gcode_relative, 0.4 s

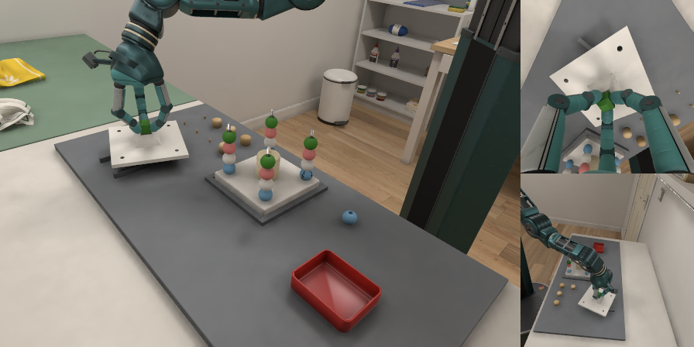R 653 172 91, 0 0 -100, -62 -78 0, 16, tips 0 -18 151, 12 7 150, -15 9 151. Base. Camera 425 835 429, -1 -83 -56, -100 -2 5

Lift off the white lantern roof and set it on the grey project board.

G91 G1 X1.2 Y-2.0 Z-11.2 A0.0 B0.0 C0.0 S1.1
M100 (index) 0.1 0.1 1.0
M100 (middle) 0.0 -1.0 0.0
